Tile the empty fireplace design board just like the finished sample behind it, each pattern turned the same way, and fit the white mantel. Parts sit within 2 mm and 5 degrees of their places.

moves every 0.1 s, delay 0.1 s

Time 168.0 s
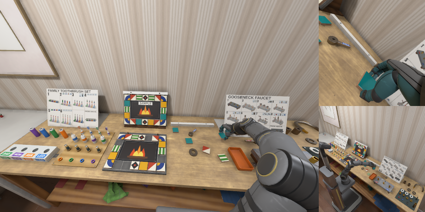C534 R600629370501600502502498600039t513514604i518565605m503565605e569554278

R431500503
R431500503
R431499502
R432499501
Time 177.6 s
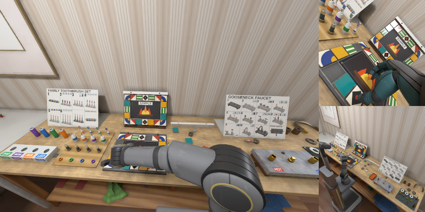C534 R469627333501600501490499600053t513506605i518572606m503572605e538551278

R551492516501477498500
R551494518502477498500
R551495520502477499500
R550497521502477498500
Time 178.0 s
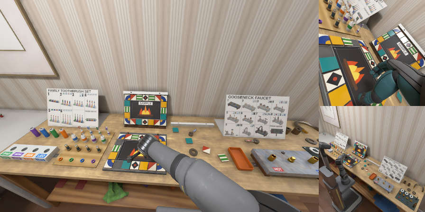C533 R486624339503600502463499593053t513506605i518572606m503572605e540548257

R549499523502476498500
R548500527502476498500
R546500530502476498500
R544500534502476498500
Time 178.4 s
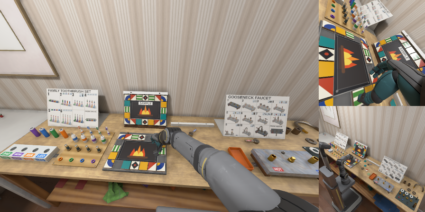C533 R503624347503600505438498579053t513506605i518572606m503572605e545548257

R541500537502476498500
R537500540502476498500
R534500543502477498500
R531500545502477499500
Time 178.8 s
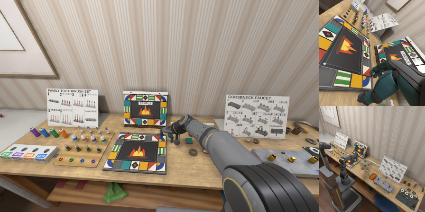C533 R518624362503600508416498555053t513506605i518572606m503572605e545549274

R528501546502477499500
R526502547503476499500
R525504548503477499500
R524507548503477500500
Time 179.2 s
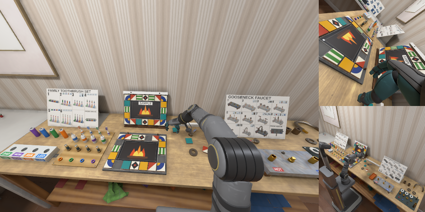C534 R526624376502599511405498532053t513506605i518572606m503572605e547555288

R523512547502478500500
R521522542502480500500
R518530536502485500500
R512531523502491500500
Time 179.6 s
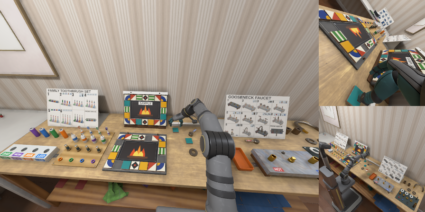C534 R534631394498599513400498504053t513506605i518572606m503572605e553576312

R506527513502495500500
R502516505
hold
R501501500
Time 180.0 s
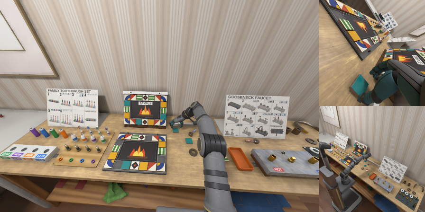C534 R536638397498599514400498500053t513506605i518572606m503572605e554583316

hold
hold
R499505501
R498511502499500499500
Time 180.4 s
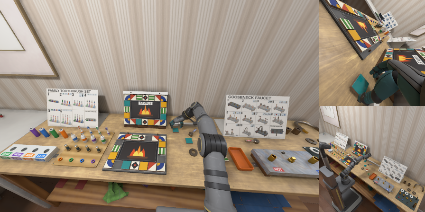C534 R536639397498599514400498500053t513506605i518572606m503572605e554583316

R498516502
R499516501
R500513500
R501510500t500503500i500498500m500497500
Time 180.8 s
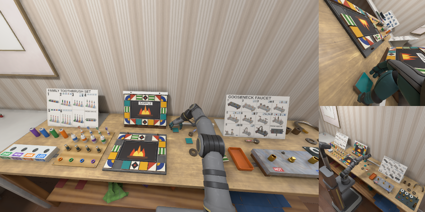C534 R535644397499599513400499500053t513506605i518572606m503572605e553585318

R501506500t500505500i500492500m500495500
Ri500490500
R500501499t500505500i500496500m500495500
Rt500504500i500496500m500495500
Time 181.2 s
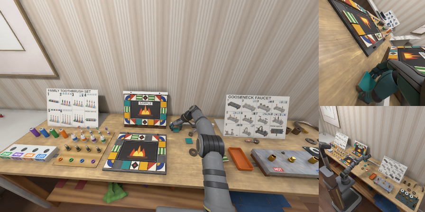C534 R535646397499599514400499500043t513510605i518565606m503567605e554586318

Rt500503500m500499500
Rt501509499i500492499m500499500
Rt501516498i500489498m500497499
Rt501518497i500488498m500495499
Rt501519496i500486497m500493498
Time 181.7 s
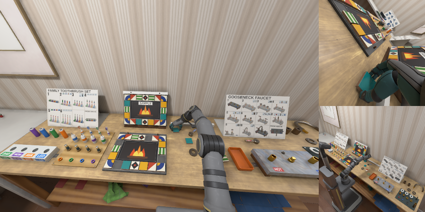C534 R535646397499599513400499500039t513512605i518564606m503565605e554585318

R500500500
hold
Ri499486497
hold
R500500499
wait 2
R500486500
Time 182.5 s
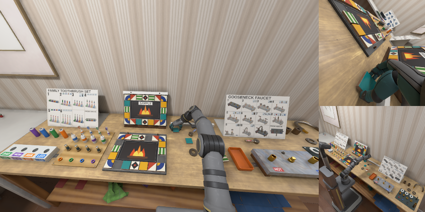C534 R535646397499599514400499500039t512512604i518563605m503564605e553585318

R497471499
R484459495
R468458490500501500500
R452467485
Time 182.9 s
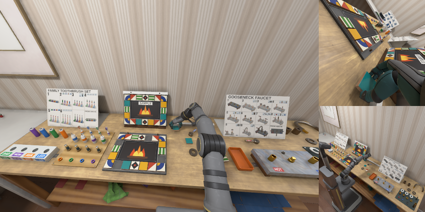C534 R532637396499599514400499500039t512512604i518563605m503564605e551580315

R443477482500501501500
R437488480500501501500t503519497
R436494480500502501500e473479482
R435498480
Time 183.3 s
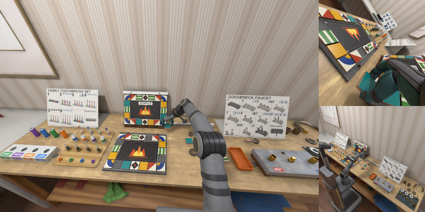C534 R515629391499599514400498501039t513512604i518563605m503564605e546572310

R435499480500502500500
R435499480
R435499480
R435499480500501500500
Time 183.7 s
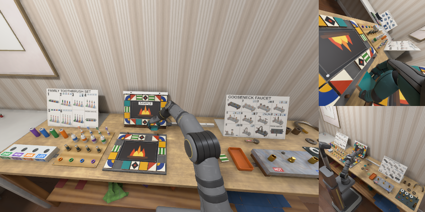C534 R489629383499599514400499504039t514512604i518563605m503564605e534567304

R435499480500502501500t500518497m501495499
R435499480
R435500480501502501500
R435502480
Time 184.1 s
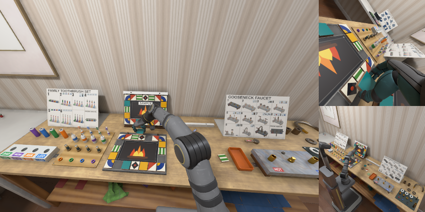C534 R466629376499599514400498506039t513512604i518563605m504564605e526568302

R436504481500502500500
R442510482
R450516485
R465520489
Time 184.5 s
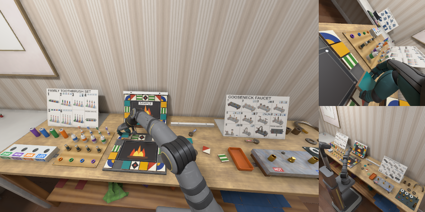C534 R446631370500599514400499508039t513512604i518563605m504564605e518572301

R480521494501500501500
R492515497
hold
hold
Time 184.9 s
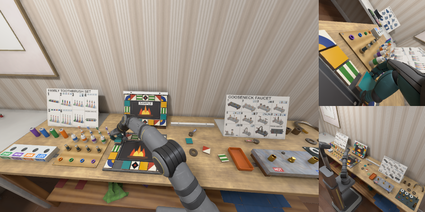C534 R437638367499599514400498508039t513512604i518563605m504564605e513577302

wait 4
R501499501
hold
hold
hold
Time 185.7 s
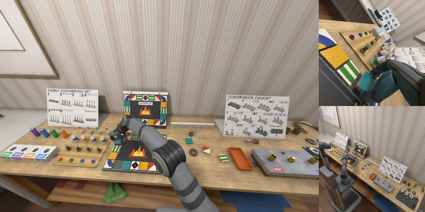C534 R437639367499599515400498508039t513512604i518563605m504564605e513577302

R502503499
R502508499499500500500
R501510499
R501510500
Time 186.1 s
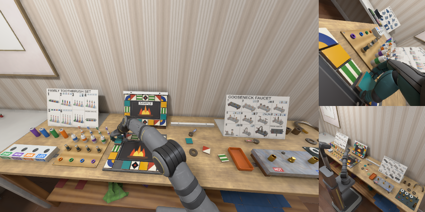C534 R437640367499599514400498508039t513512604i518563605m504564605e513577302

R501507500
R501505500
R500503500
R500502500t501514498i500490498m500496499
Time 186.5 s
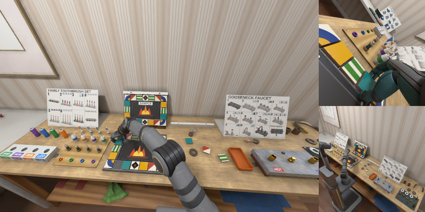C534 R437643367499599514400498508039t513512604i518563605m504564605e513578303

R501501500t500505500i500497500m500499500
R501501500t500499500i500501500m500501500
Rt500499500m500501500
Rt500498500i500502500m500502500
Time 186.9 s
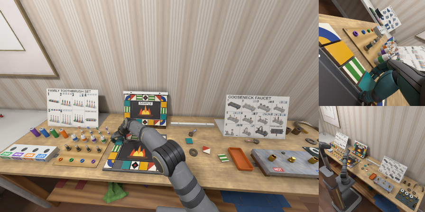C534 R437644367499599514400498508043t513510605i518565606m504566605e513579303

Rt500498500i500502500m500503500
Rt500495500i500507500m500506500
Rt500496500i500507500
Rt500498500
R502493500i500502500
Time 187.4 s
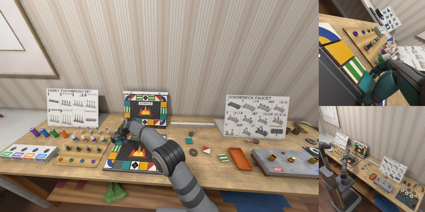C534 R437644367499599514400498508052t513506605i518570606m504570605e512579303

R504480500
R513468500e506485492
R530463501499499500500e516476490
R548468502
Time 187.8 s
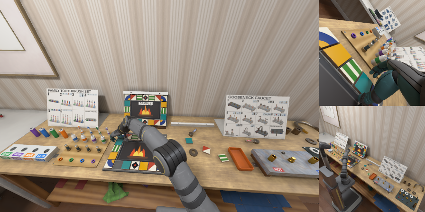C534 R439637367499599514400498508053t513506605i518572606m504572605e515574301

R561477503498499500500
R567487503497499500500
R569493503497498500500
R570497504497498500500
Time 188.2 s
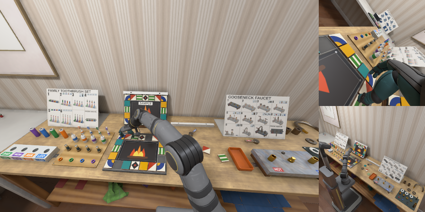C534 R460630368499599512400498507053t513506605i518572606m504572605e527564298

R570499503
R570500503497499500500
R570500503497499500500
R570500503497499500500
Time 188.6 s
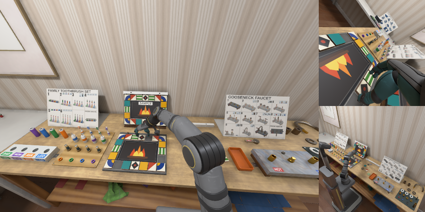C534 R484629369498600509400498505053t513506605i518572606m504572605e537560296

R570499503497498500500
R570499503497498500500e517500501
R569500504497498500500
R569500503497499499500
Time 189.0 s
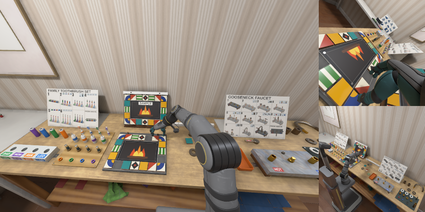C534 R505629370498600506400497503053t513506605i518572606m504572605e543559296

R569500503497499499500
R570501503497499499500
R570504504497499500500
R567508504498499500500
